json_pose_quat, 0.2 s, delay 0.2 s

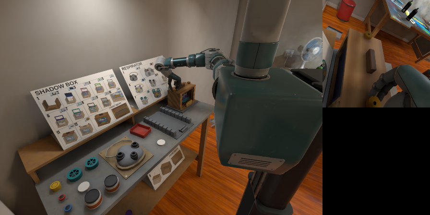R 335 -631 1009, 2 -1 -100, -82 -57 -1, 18, tips 15 30 124, 23 62 125, 6 63 125, -10 42 56, -22 41 51. Base. Camera 168 385 1447, 22 -84 -50, -97 -23 -4
{"arm": {"position": [0.335, -0.631, 1.009], "rotation": [0.002, -0.885, 0.465, -0.010], "gripper": 0.018, "thumb": [0.015, 0.030, 0.124], "index": [0.023, 0.062, 0.125], "middle": [0.006, 0.063, 0.125], "ring": [-0.010, 0.042, 0.056], "little": [-0.022, 0.041, 0.051]}, "base": [0.000, 0.000, 0.000]}

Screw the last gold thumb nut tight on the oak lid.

{"arm": {"position": [0.334, -0.631, 1.007], "rotation": [0.005, -0.613, 0.790, -0.003], "gripper": 0.004, "thumb": [0.015, 0.033, 0.123], "index": [0.023, 0.062, 0.124], "middle": [0.006, 0.062, 0.125], "little": [-0.021, 0.041, 0.051]}}
